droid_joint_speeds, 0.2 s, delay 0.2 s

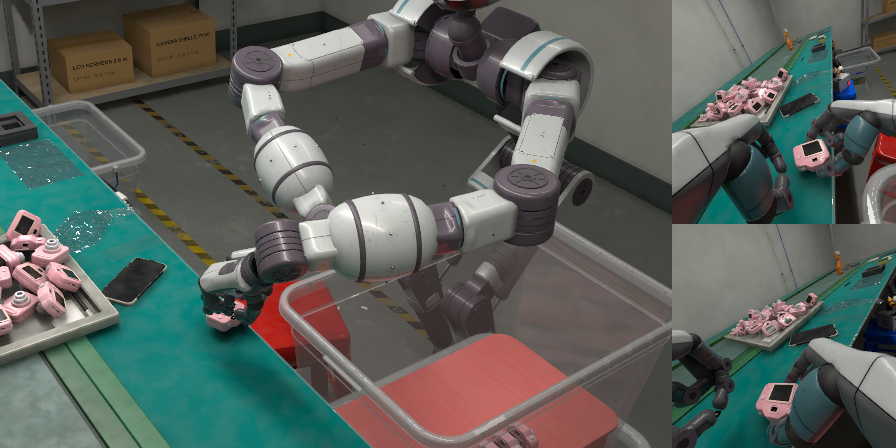R joints 123 7 -110 89 -152 87 -2, 880 161 35, 70 38 -60, 46 -89 -2, 33, tips 22 20 153, 22 94 155, 8 54 87. L joints 123 41 -90 64 120 -62 -39, 919 236 81, -14 -10 -99, -55 83 -1, 0, tips 24 -45 134, 27 -68 136, 9 -54 85. Torso joints 286. Camera 1595 1390 1114, -53 -67 -52, -80 59 5

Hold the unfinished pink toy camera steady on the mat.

[-0.01, 0.02, 0.02, 0.01, 0.00, -0.02, 0.02, 0.85, 0.000, 0.000, 0.000, 0.000, 0.000, 0.000, 0.000, 0.000, -0.010, 0.00, 0.01, 0.00, 0.05, -0.02, 0.03, 0.04, 1.00, 0.000, 0.000, 0.000, 0.000, 0.000, 0.000, 0.000, 0.000, 0.000, 0.000]
